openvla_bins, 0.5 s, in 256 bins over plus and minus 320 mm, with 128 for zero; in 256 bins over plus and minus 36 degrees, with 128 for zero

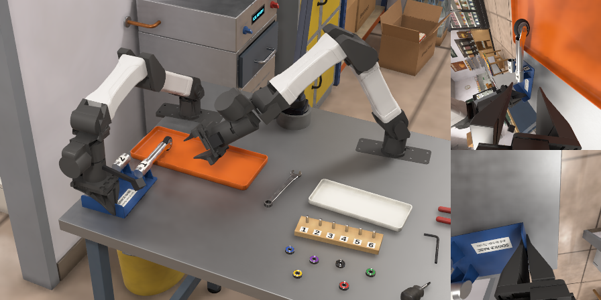R -272 148 1832, -1 84 54, -39 49 -78, 3. L -83 -7 1920, -83 42 36, 49 86 13, 48. Camera 1190, -1 -82 -57

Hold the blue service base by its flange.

127 127 129 132 139 135 0 128 128 128 128 128 128 163
